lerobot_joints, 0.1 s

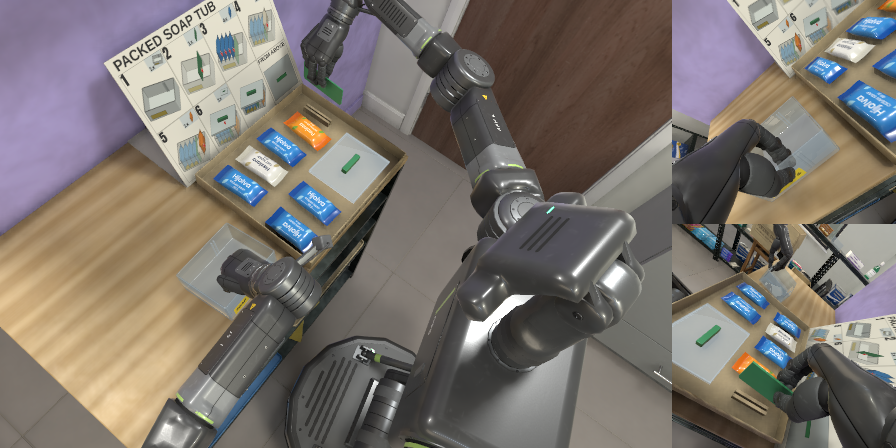R joints 90 61 -69 46 114 -101 -87, 499 -501 973, 0 -1 -100, 21 98 -1, 0, tips 15 40 123, 23 53 125, 6 52 125, -10 43 56, -22 42 51. L joints 85 22 -85 122 46 -92 82, 408 -13 909, -1 0 -100, -97 25 1, 0, tips 16 -40 124, 23 -53 126, 9 -51 125, -10 -43 56, -22 -42 51. Torso joints 252. Base. Camera 232 237 1733, 9 -47 -88, -90 -42 13
{"right_j1.pos": 89.7, "right_j2.pos": 60.7, "right_j3.pos": -69.2, "right_j4.pos": 46.0, "right_j5.pos": 113.8, "right_j6.pos": -100.6, "right_j7.pos": -87.5, "right_grip.pos": 0, "right_thumb_x.pos": 15.0, "right_thumb_y.pos": 39.5, "right_thumb_z.pos": 123.5, "right_index_x.pos": 22.7, "right_index_y.pos": 53.2, "right_index_z.pos": 124.6, "right_middle_x.pos": 6.2, "right_middle_y.pos": 52.0, "right_middle_z.pos": 125.3, "right_ring_x.pos": -10.0, "right_ring_y.pos": 43.4, "right_ring_z.pos": 55.7, "right_little_x.pos": -22.0, "right_little_y.pos": 42.2, "right_little_z.pos": 50.9, "left_j1.pos": 84.5, "left_j2.pos": 22.5, "left_j3.pos": -85.0, "left_j4.pos": 122.4, "left_j5.pos": 46.4, "left_j6.pos": -91.6, "left_j7.pos": 82.4, "left_grip.pos": 0, "left_thumb_x.pos": 16.2, "left_thumb_y.pos": -39.9, "left_thumb_z.pos": 123.8, "left_index_x.pos": 23.3, "left_index_y.pos": -52.7, "left_index_z.pos": 125.9, "left_middle_x.pos": 8.5, "left_middle_y.pos": -51.5, "left_middle_z.pos": 124.9, "left_ring_x.pos": -10.2, "left_ring_y.pos": -42.7, "left_ring_z.pos": 55.6, "left_little_x.pos": -21.9, "left_little_y.pos": -42.1, "left_little_z.pos": 51.0, "t1.pos": 251.7, "forward.pos": 0.0, "left.pos": 0.0, "turn_left.pos": 0.0}

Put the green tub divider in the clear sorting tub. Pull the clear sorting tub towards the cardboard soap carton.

{"right_j1.pos": 89.9, "right_j2.pos": 60.8, "right_j3.pos": -69.1, "right_j4.pos": 46.3, "right_j5.pos": 113.8, "right_j6.pos": -100.7, "right_j7.pos": -87.2, "right_grip.pos": 0, "right_thumb_x.pos": 15.4, "right_thumb_y.pos": 54.4, "right_thumb_z.pos": 117.6, "right_index_x.pos": 21.4, "right_index_y.pos": 46.2, "right_index_z.pos": 121.7, "right_middle_x.pos": 5.6, "right_middle_y.pos": 44.8, "right_middle_z.pos": 121.9, "right_ring_x.pos": -10.4, "right_ring_y.pos": 42.8, "right_ring_z.pos": 55.9, "right_little_x.pos": -21.6, "right_little_y.pos": 42.2, "right_little_z.pos": 50.9, "left_j1.pos": 83.9, "left_j2.pos": 20.2, "left_j3.pos": -87.4, "left_j4.pos": 122.1, "left_j5.pos": 44.5, "left_j6.pos": -92.7, "left_j7.pos": 86.4, "left_grip.pos": 0, "left_thumb_x.pos": 18.3, "left_thumb_y.pos": -63.1, "left_thumb_z.pos": 113.4, "left_index_x.pos": 20.2, "left_index_y.pos": -39.0, "left_index_z.pos": 119.8, "left_middle_x.pos": 4.7, "left_middle_y.pos": -39.9, "left_middle_z.pos": 118.3, "left_ring_x.pos": -10.3, "left_ring_y.pos": -43.0, "left_ring_z.pos": 55.2, "left_little_x.pos": -21.5, "left_little_y.pos": -42.1, "left_little_z.pos": 51.0, "t1.pos": 250.5, "forward.pos": 0.1, "left.pos": -0.1, "turn_left.pos": 0.0}
